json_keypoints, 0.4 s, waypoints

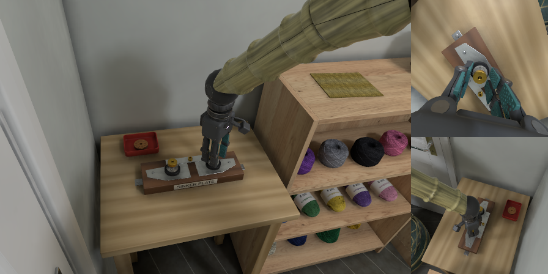R 732 -132 904, 0 -1 -100, -41 91 -1, 36. Base. Camera 242 250 1512, 61 -43 -66, -52 -85 7
{"arm": {"points": [731.5, -131.3, 1024.0, 743.3, -158.1, 904.2, 720.4, -106.6, 903.7]}, "base": [0.0, 0.0, 0.000]}

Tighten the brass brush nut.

{"arm": {"points": [730.5, -131.6, 1025.1, 755.7, -146.1, 905.3, 706.4, -118.8, 904.9]}, "base": [0.1, 0.0, 0.000]}
